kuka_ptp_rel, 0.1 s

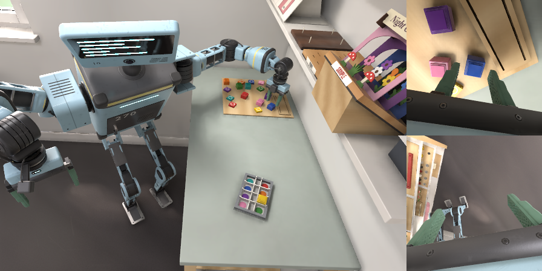R joints 12 130 34 98 128 -90 28, 466 -372 270, 0 0 -100, 0 -100 0, 110. L joints 126 107 -90 91 -91 93 -96, 297 691 56, 0 0 -100, 98 18 0, 50. Torso joints 321. Base. Camera 982 -276 856, -57 43 -70, 56 83 5

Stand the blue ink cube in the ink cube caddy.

L: PTP_REL {A1 -0.36, A2 0.00, A3 -0.65, A4 -0.02, A5 0.09, A6 -0.99, A7 0.00}
